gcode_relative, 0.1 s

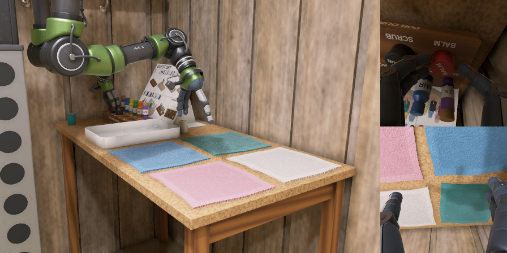R 399 -280 948, 17 0 -98, 0 100 0, 126, tips 0 -75 146, 12 74 147, -12 74 147. L 434 462 863, 27 -3 -96, -2 100 -3, 43, tips 0 31 145, 12 -30 146, -12 -29 147. Base. Camera -261 -1185 1167, 56 80 -22, 82 -58 1

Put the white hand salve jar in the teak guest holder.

T2 G91 G1 X-1.1 Y-4.4 Z13.6 A0.0 B0.0 C0.0 S46.1
T2 M100 (index) 0.0 -1.2 0.0
